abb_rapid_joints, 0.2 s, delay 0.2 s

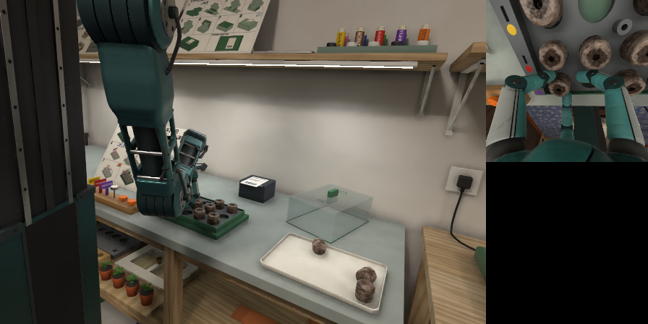R joints -93 17 97 23 -75 158, 0 448 50, -12 0 -99, 48 -87 -6, 40, tips 0 -30 153, 23 13 151, -25 15 152. Torso joints 727. Base. Camera 289 -395 421, -9 97 -24, 99 12 7
MoveAbsJ [-92.6,16.6,96.6,22.9,-75.3,157.7], vmax, fine, tool0;
g_MoveTo 40.2;
Set_thumb [0.0,-30.2,152.6];
Set_index [22.5,13.0,151.3];
Set_middle [-25.2,14.5,152.5];
Set_torso [727.0];
Set_base [0.0,0.0,0.0];

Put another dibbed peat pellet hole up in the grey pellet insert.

MoveAbsJ [-91.9,17.2,98.8,23.3,-78.4,157.8], vmax, fine, tool0;
g_MoveTo 47.8;
Set_thumb [0.0,-33.6,152.6];
Set_index [29.1,16.5,152.3];
Set_middle [-28.8,16.9,152.5];
